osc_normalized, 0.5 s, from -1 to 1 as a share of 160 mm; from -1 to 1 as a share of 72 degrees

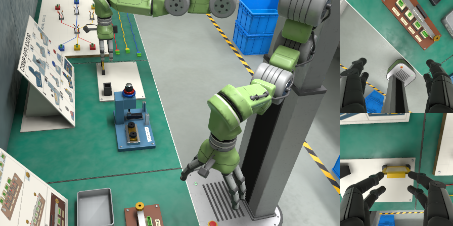R 548 -426 891, 0 0 -100, -5 -100 0, 52, tips 19 -34 147, 18 34 146, -18 34 147, -18 -34 147. L 386 461 998, 0 0 -100, 65 -76 0, 126, tips 18 74 147, 18 -74 147, -18 -74 147, -18 74 147. Base. Camera 682 970 1681, -24 -74 -62, -96 26 7

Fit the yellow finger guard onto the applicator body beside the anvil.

[0.000, 0.000, 0.000, 0.000, 0.000, 0.000, 0.66, 0.000, 0.094, 0.000, 0.000, -0.075, -0.002, 0.000, -0.092, 0.000, 0.000, 0.091, 0.000, 0.000, 0.000, 0.000, 0.000, 0.000, 0.000, -1.00, 0.000, 0.000, 0.000, 0.000, 0.000, 0.000, 0.000, 0.000, 0.000, 0.000, 0.000, 0.000, 0.000, 0.000, 0.000]
